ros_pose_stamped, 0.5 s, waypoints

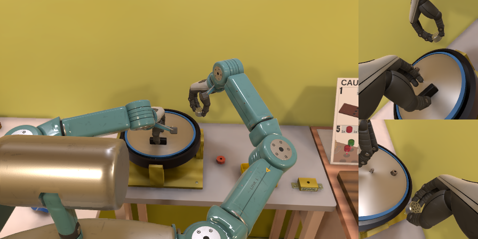R 660 -328 154, 1 0 -100, 89 46 0, 22, tips 15 27 124, 24 65 125, 6 64 125. L 572 -183 139, 15 -6 -99, -96 24 -15, 35, tips 15 -20 124, 21 -70 125, 4 -70 125. Base. Camera -269 -150 861, 78 -9 -62, -12 -99 -1
right_pose: {position: {x: 0.6601, y: -0.3282, z: 0.1539}, orientation: {x: 0.519, y: 0.855, z: 0.001, w: 0.003}}
right_gripper: {position: 0.0225}
right_thumb: {thumb_x: 0.0154, thumb_y: 0.0267, thumb_z: 0.1240}
right_index: {index_x: 0.0236, index_y: 0.0647, index_z: 0.1253}
right_middle: {middle_x: 0.0057, middle_y: 0.0636, middle_z: 0.1253}
left_pose: {position: {x: 0.5719, y: -0.1831, z: 0.1389}, orientation: {x: -0.615, y: 0.785, z: -0.067, w: 0.040}}
left_gripper: {position: 0.0348}
left_thumb: {thumb_x: 0.0150, thumb_y: -0.0201, thumb_z: 0.1240}
left_index: {index_x: 0.0213, index_y: -0.0696, index_z: 0.1253}
left_middle: {middle_x: 0.0043, middle_y: -0.0703, middle_z: 0.1253}
base: {forward: 0.0000, left: 0.0000, turn_left: 0.000}

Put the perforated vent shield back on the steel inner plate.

right_pose: {position: {x: 0.6857, y: -0.2208, z: 0.1538}, orientation: {x: 0.478, y: 0.878, z: 0.003, w: 0.002}}
right_gripper: {position: 0.0076}
right_thumb: {thumb_x: 0.0171, thumb_y: 0.0485, thumb_z: 0.1171}
right_index: {index_x: 0.0219, index_y: 0.0545, index_z: 0.1222}
right_middle: {middle_x: 0.0055, middle_y: 0.0518, middle_z: 0.1203}
left_pose: {position: {x: 0.5797, y: -0.1277, z: 0.1971}, orientation: {x: -0.576, y: 0.815, z: -0.053, w: 0.029}}
left_gripper: {position: 0.0309}
left_thumb: {thumb_x: 0.0149, thumb_y: -0.0244, thumb_z: 0.1243}
left_index: {index_x: 0.0213, index_y: -0.0703, index_z: 0.1258}
left_middle: {middle_x: 0.0046, middle_y: -0.0699, middle_z: 0.1255}
base: {forward: 0.0001, left: -0.0001, turn_left: 0.000}
